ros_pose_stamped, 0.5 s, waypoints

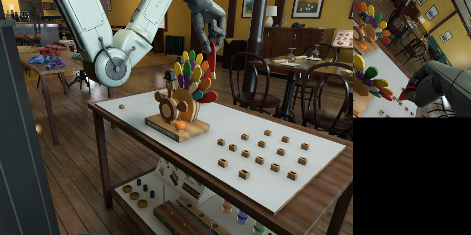R 465 294 335, 18 -19 -97, 74 67 1, 1, tips 20 46 148, 30 65 150, 8 66 149, -13 52 68. Base. Camera 370 -538 420, -2 93 -38, 100 2 1
pose: {position: {x: 0.4653, y: 0.2940, z: 0.3353}, orientation: {x: 0.405, y: 0.905, z: -0.050, w: 0.119}}
gripper: {position: 0.0006}
thumb: {thumb_x: 0.0195, thumb_y: 0.0460, thumb_z: 0.1481}
index: {index_x: 0.0304, index_y: 0.0652, index_z: 0.1498}
middle: {middle_x: 0.0076, middle_y: 0.0661, middle_z: 0.1494}
ring: {ring_x: -0.0133, ring_y: 0.0516, ring_z: 0.0680}
base: {forward: 0.0000, left: 0.0000, turn_left: 0.000}

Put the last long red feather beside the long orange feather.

pose: {position: {x: 0.3859, y: 0.4163, z: 0.3767}, orientation: {x: 0.384, y: 0.863, z: -0.133, w: 0.300}}
gripper: {position: 0.0000}
thumb: {thumb_x: 0.0217, thumb_y: 0.0638, thumb_z: 0.1414}
index: {index_x: 0.0284, index_y: 0.0553, index_z: 0.1460}
middle: {middle_x: 0.0071, middle_y: 0.0575, middle_z: 0.1455}
ring: {ring_x: -0.0133, ring_y: 0.0510, ring_z: 0.0683}
